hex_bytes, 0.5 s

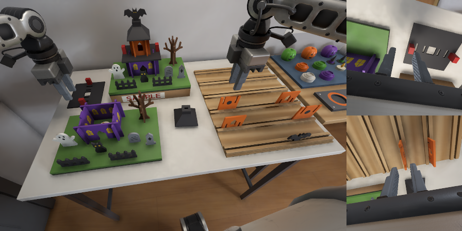R 188 304 384, 0 100 0, 14 0 -99, 24. L -343 353 396, 0 100 -1, -14 1 99, 34. Base. Head -17 50. Camera 438, 0 77 64, 100 0 0

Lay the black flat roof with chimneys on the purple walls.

8217EE80C800800800C7D79A8B491E7FA7F77FFB0C800800800800800
